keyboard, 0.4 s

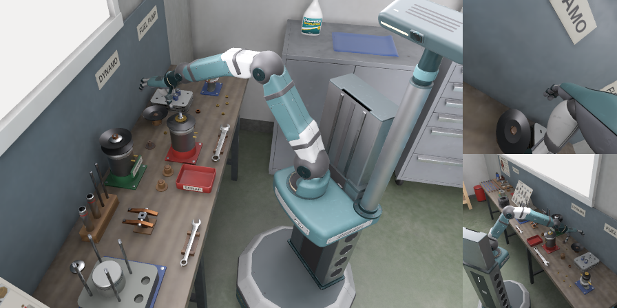R -299 843 1228, -17 96 23, -85 -26 46, 96, tips 15 -29 113, 21 119 115, 4 120 116. Base. Camera 986, 1 68 73, 100 -1 0

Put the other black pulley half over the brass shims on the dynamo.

> a13 f56 w17 k3 q1 l8 index 0 2 -1 middle 0 1 0
